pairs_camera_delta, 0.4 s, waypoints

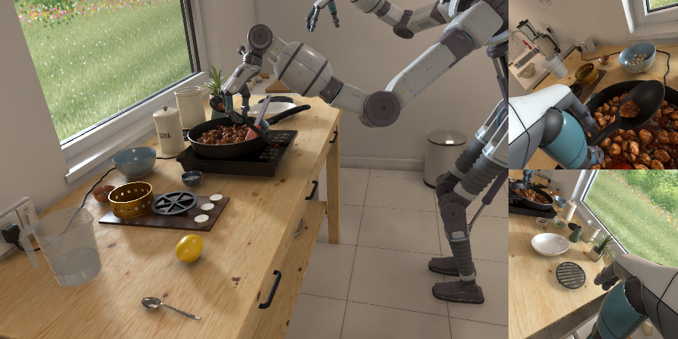R 351 -718 2005, 10 90 43, -95 22 -22, 119, tips 21 -14 152, 30 130 154, 6 130 155. L -49 -180 1335, 14 87 48, 72 -42 55, 13, tips 21 -39 153, 30 -71 155, 5 -72 154. Base. Camera 1461, -10 -90 -43

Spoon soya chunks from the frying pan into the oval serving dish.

R: position x=+0 y=+0 z=+0 rotation rx=-0.1 ry=+0.0 rz=+0.0 thumb thumb_x=+0 thumb_y=+0 thumb_z=+0 index index_x=+0 index_y=+0 index_z=+0 middle middle_x=+0 middle_y=+0 middle_z=+0 | L: position x=+1 y=+9 z=+4 rotation rx=+0.9 ry=-2.0 rz=+3.1 grip=-13 thumb thumb_x=+3 thumb_y=-16 thumb_z=-5 index index_x=-1 index_y=+13 index_z=-5 middle middle_x=+1 middle_y=+2 middle_z=-1 | base forward=+0 left=+0 turn_left=+0.0
